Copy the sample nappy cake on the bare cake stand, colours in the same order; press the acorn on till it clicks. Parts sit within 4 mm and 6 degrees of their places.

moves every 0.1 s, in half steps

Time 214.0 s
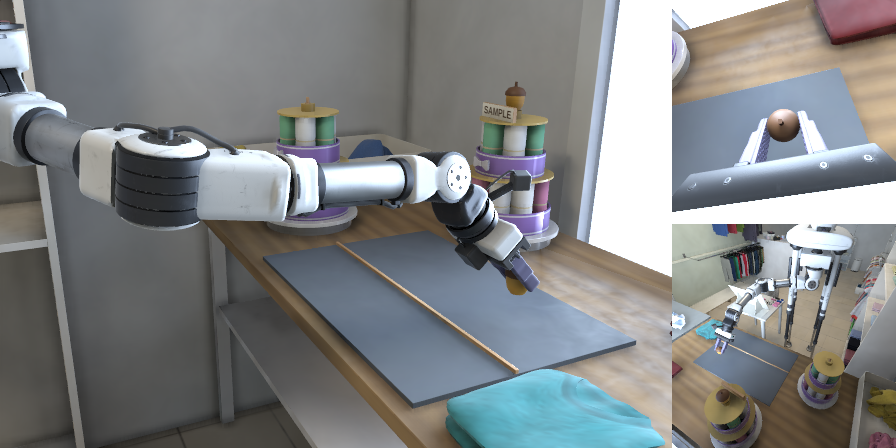C518 R572591473562574528542499409039e459540410

R432450583
R432450583
R431450586e506464505
R431452586e511462512
R431454586
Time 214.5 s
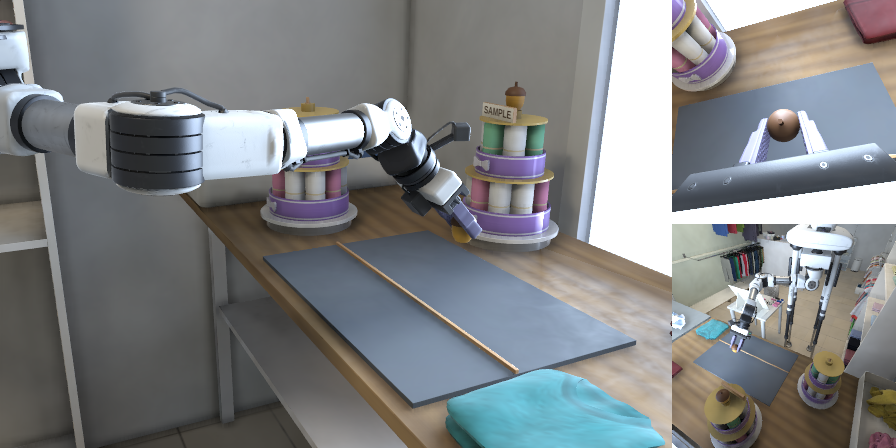C518 R554578495561574528542499409039e459531410

R432452583
R430454584
R431454586
R433454585
R433452585
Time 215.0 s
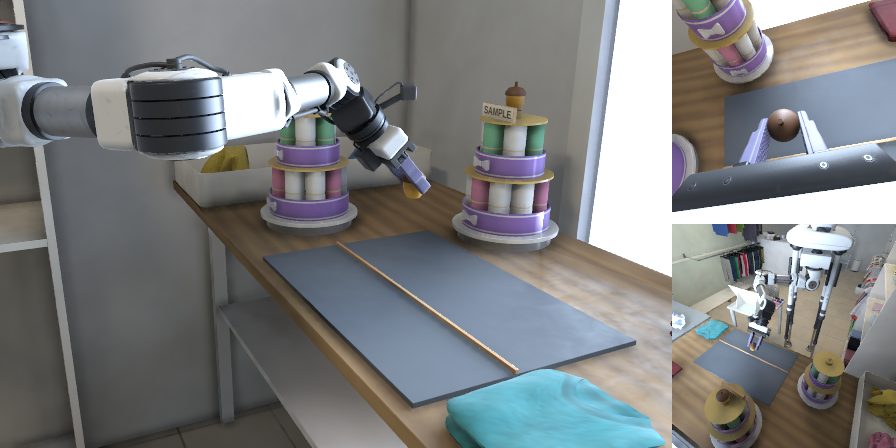C518 R537566516561574528542499409039e464523417

R432452583e523464550
R432452583e522458555
R432454583
R431454586
R431454586
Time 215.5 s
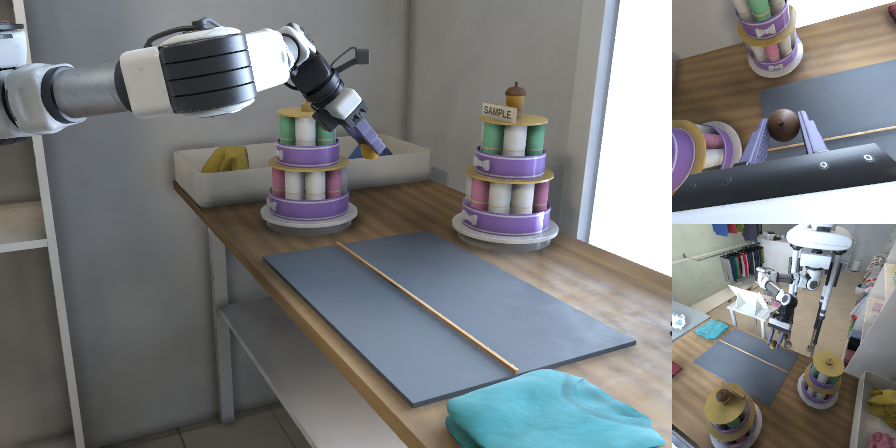C518 R519555538561574528543499410039e469514432

R433452585
R433452585
R433454585
R433454585
R432454583
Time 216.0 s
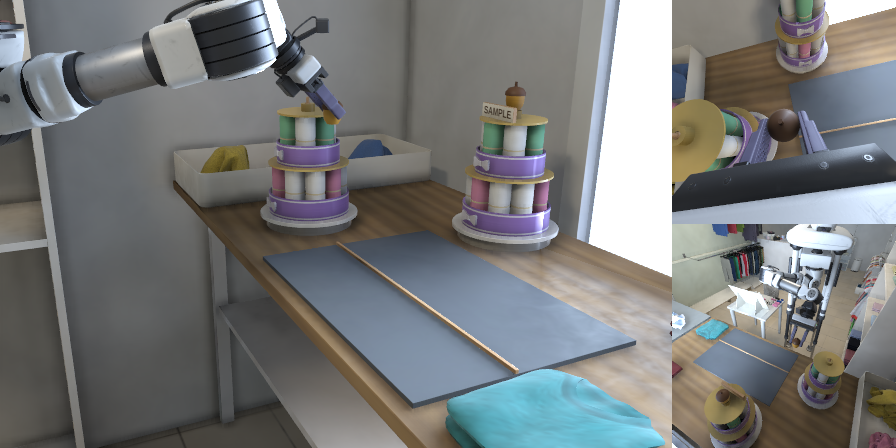C518 R502543560561574528543499410039e473506453

R433452582
R435456578
R449466563
R464476546
R482488523
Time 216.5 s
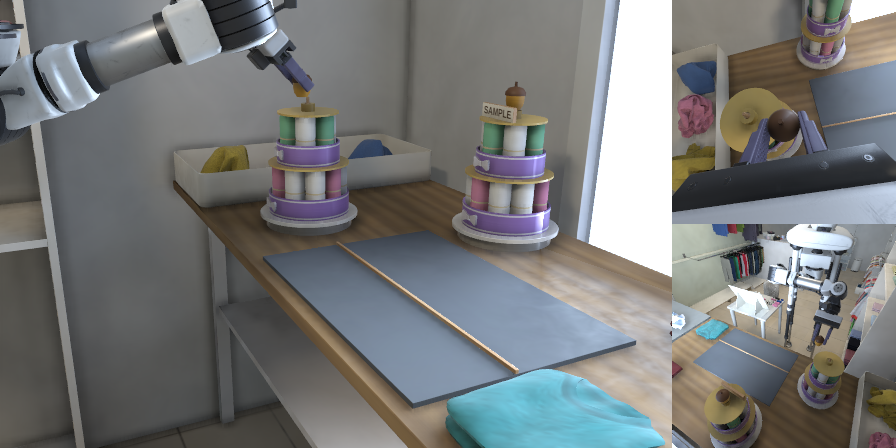C518 R487533577561574528543500410039e471499472

hold
hold
hold
hold
R503502518
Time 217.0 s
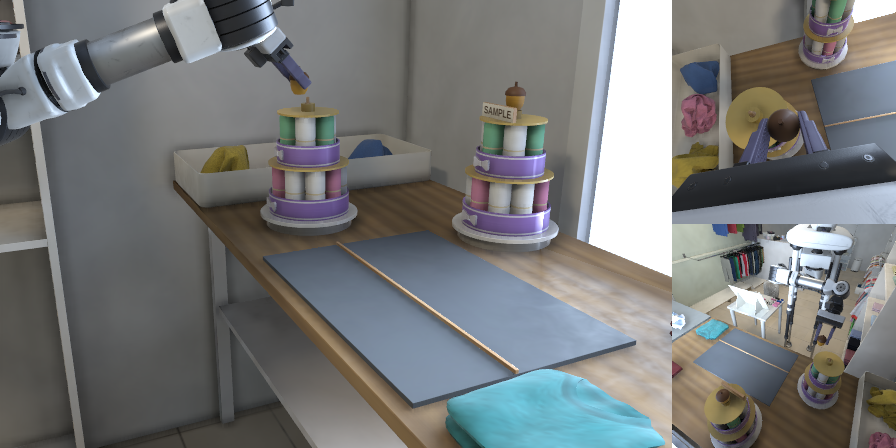C518 R486532578561574529543500410039e470499473

R506504535
R510506552
R510506559
R510506562
R509508557
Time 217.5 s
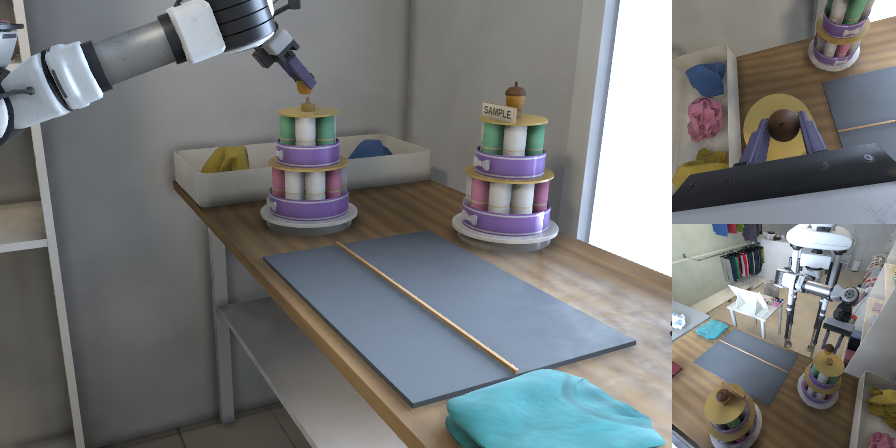C518 R489534592561574528543500410039e469500485

R507512541
R505518524
R503520510
R501520504
R500520500
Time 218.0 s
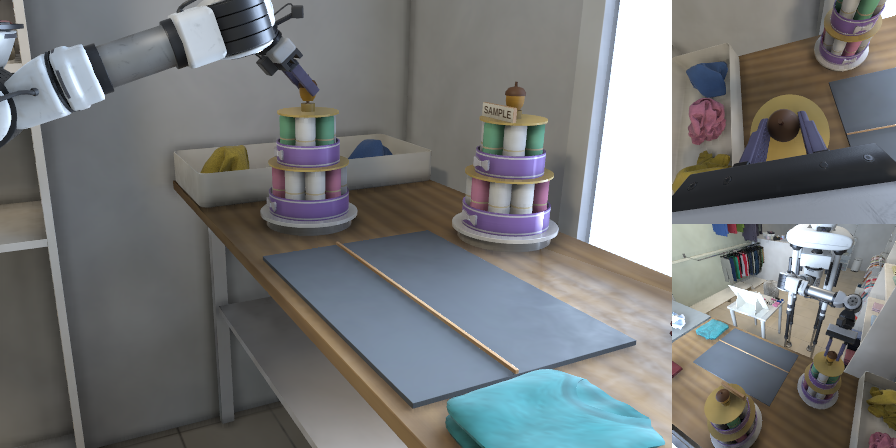C518 R490538597561574529543500410039e468503490

R500520500
R500520500
R500526500
R500528500
hold
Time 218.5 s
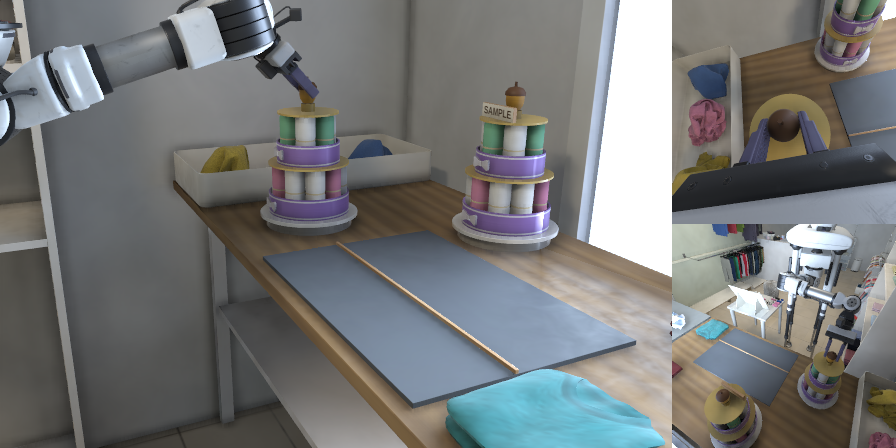C518 R490539597562572530543500410039e468504490

hold
hold
R501518502
R501510502
R501502502
R501496502
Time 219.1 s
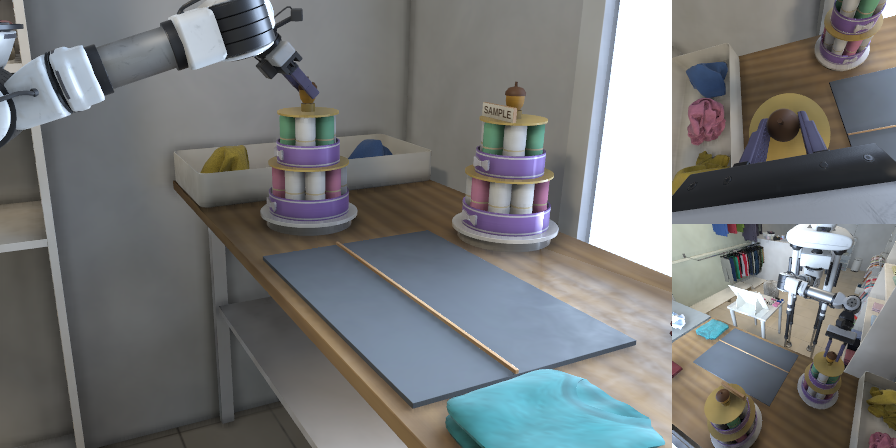C518 R490539597561574529543500410039e468504490

R501494502
hold
hold
R501496502500500500521
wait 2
R500494500
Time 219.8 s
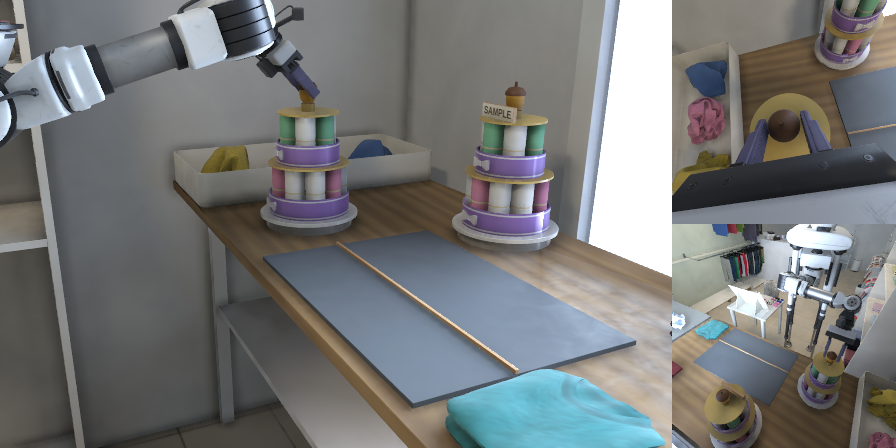C518 R490539597560574529543500410052e468503490

R493488497
R488474494
R475458489
R462450481
R441452473
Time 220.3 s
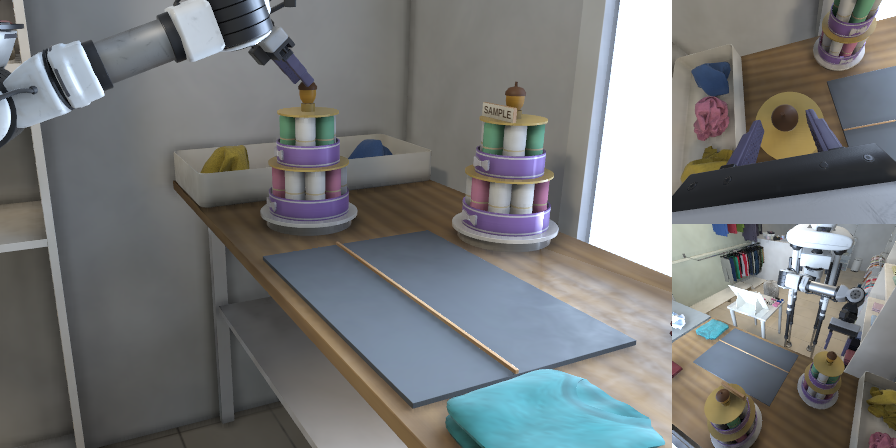C518 R485531594561574529543500410060e467499489

R427458466e499490491
R423462464e501498494
R430466467500502500500e498492497
R444474474
R460484482
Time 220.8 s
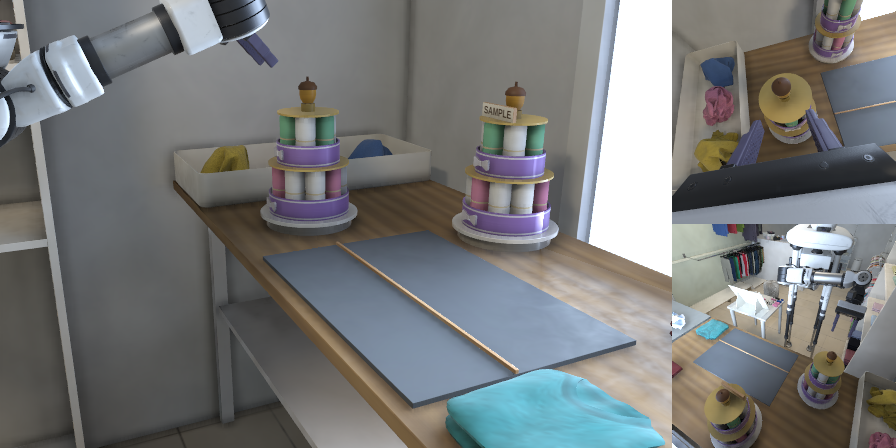C518 R467522586561574529542500409060e466496487

R481492491
R495498496
hold
R500500500
hold
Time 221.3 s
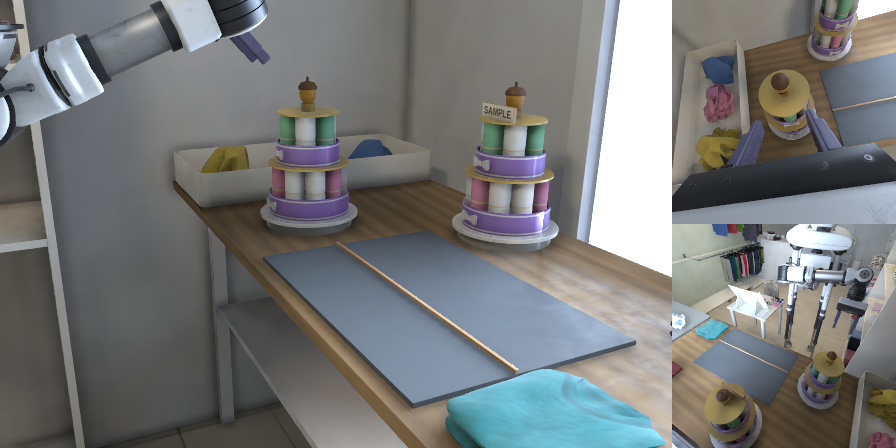C518 R465521585561574528542500409060e466495487

hold
hold
hold
hold
hold
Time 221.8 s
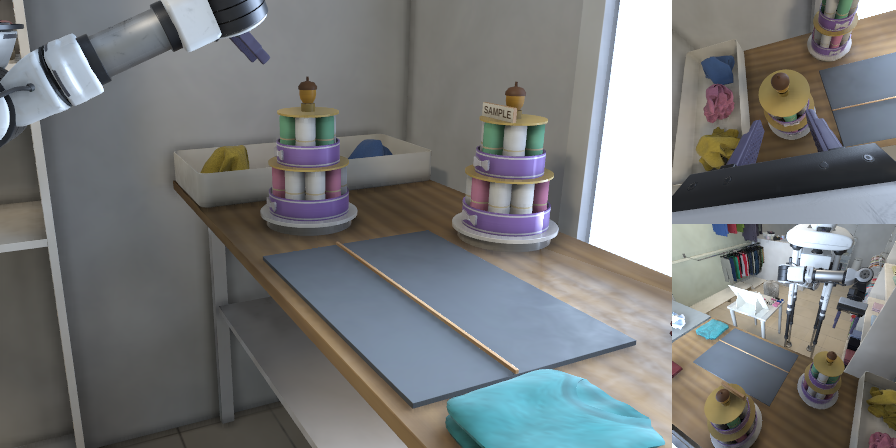C518 R465521585561574528542500409060e466495487

done
